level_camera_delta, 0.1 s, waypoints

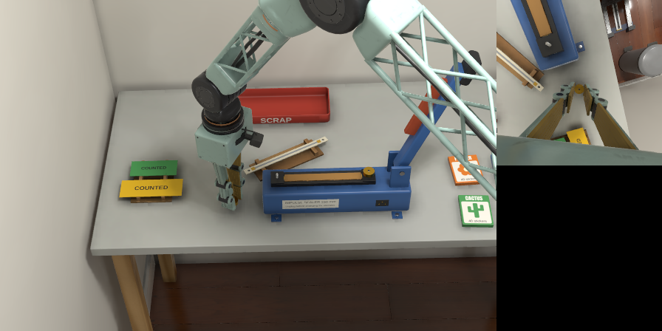R -115 1439 1283, 1 100 0, -45 0 -90, 25. Base. Camera 1486, -4 72 69, 100 5 0

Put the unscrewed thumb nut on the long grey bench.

R500517500500507501497 B500500500
